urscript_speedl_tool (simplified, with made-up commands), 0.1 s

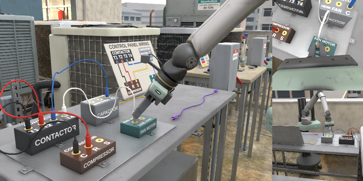R 7 258 729, -61 79 10, 17 0 99, 12. Base. Camera 328, 0 25 97, 100 -1 0

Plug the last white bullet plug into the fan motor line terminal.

speedl(in_tool([-0.047, 0.004, 0.065, -0.01, -0.08, -0.01]), a=5)
rq_move(254)
set_base([0.000, 0.000, 0.00])
